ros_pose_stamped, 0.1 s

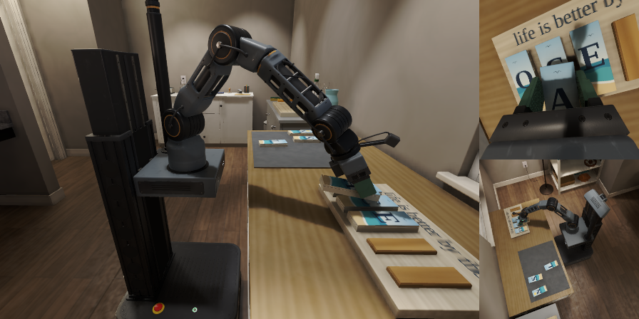R 593 -249 894, 53 -5 -84, -14 -99 -3, 55. Base. Camera 298 -788 1183, -5 92 -38, 100 5 -1
pose: {position: {x: 0.5935, y: -0.2493, z: 0.8939}, orientation: {x: 0.958, y: -0.071, z: 0.279, w: 0.007}}
gripper: {position: 0.0554}
base: {forward: 0.0000, left: 0.0000, turn_left: 0.000}

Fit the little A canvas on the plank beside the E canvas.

pose: {position: {x: 0.6131, y: -0.3024, z: 0.8906}, orientation: {x: 0.954, y: -0.058, z: 0.295, w: 0.002}}
gripper: {position: 0.0457}
base: {forward: 0.0002, left: 0.0000, turn_left: 0.000}
